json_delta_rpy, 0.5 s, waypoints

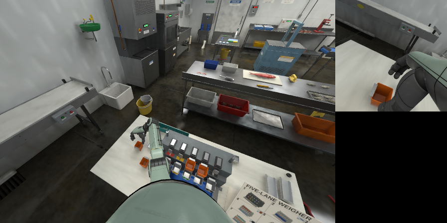R 609 281 131, -24 10 -96, 38 92 0, 78, tips 19 8 149, 31 105 150, 8 105 150, -13 49 80. Base. Head 3 45. Camera 111 4 995, 71 3 -71, 5 -100 0

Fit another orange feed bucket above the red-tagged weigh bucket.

{"arm": {"position": {"x": -3.1, "y": 5.3, "z": -61.4}, "rotation": {"roll": 0.0, "pitch": -0.5, "yaw": 3.7}, "grip": 0.67, "thumb": {"thumb_x": 0.0, "thumb_y": 0.1, "thumb_z": 0.0}, "index": {"index_x": 0.0, "index_y": -0.5, "index_z": 0.0}, "middle": {"middle_x": 0.0, "middle_y": -0.2, "middle_z": 0.0}, "ring": {"ring_x": 0.1, "ring_y": -0.3, "ring_z": -0.3}}, "base": {"forward": 0.1, "left": 0.0, "turn_left": 0.0}, "head": {"pan": -0.1, "tilt": 0.0}}
